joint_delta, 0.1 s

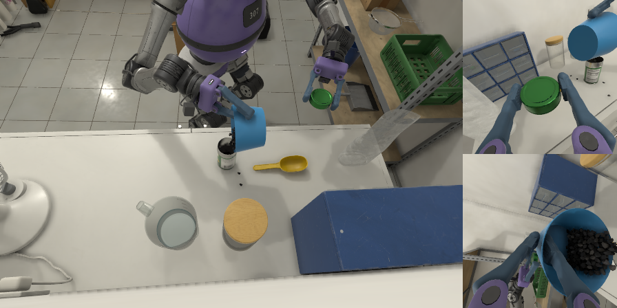R joints 0 44 34 118 -108 52 73, 510 -475 251, 96 23 -13, -11 -7 -99, 3. L joints 65 -11 -57 58 -108 30 -23, 608 -262 201, 37 -91 -21, -93 -38 0, 63. Torso joints 159. Camera 696 -781 742, -26 37 -89, 75 66 5

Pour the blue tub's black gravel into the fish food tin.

R493490503508497489481497 L500500500500499500501491
